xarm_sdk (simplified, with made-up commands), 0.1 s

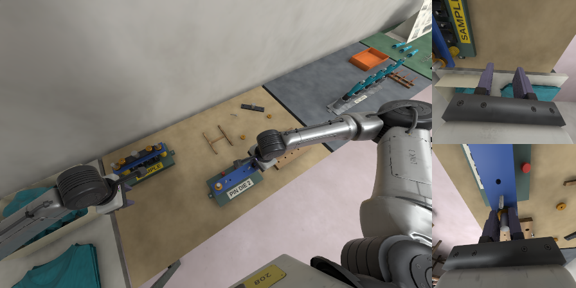R 339 -267 127, 0 0 -100, 99 11 0, 19. L 401 220 195, 0 0 -100, -100 0 0, 38. Base. Head -24 62. Camera 219 -27 701, 42 -19 -89, -41 -91 0
right.set_servo_cartesian([338.7, -266.9, 126.9, 180.0, 0.0, 96.4])
right.set_gripper_position(176)
left.set_servo_cartesian([401.4, 219.8, 195.3, -179.9, -0.1, -89.8])
left.set_gripper_position(347)
base.move(0.0, 0.0, 0.0)
head.move(-24.1, 62.5)

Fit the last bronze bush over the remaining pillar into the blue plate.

right.set_servo_cartesian([338.9, -266.9, 118.4, 180.7, 0.0, 96.3])
right.set_gripper_position(178)
left.set_servo_cartesian([399.8, 220.9, 195.5, -180.0, -0.1, -89.8])
base.move(0.0, -0.1, 0.0)
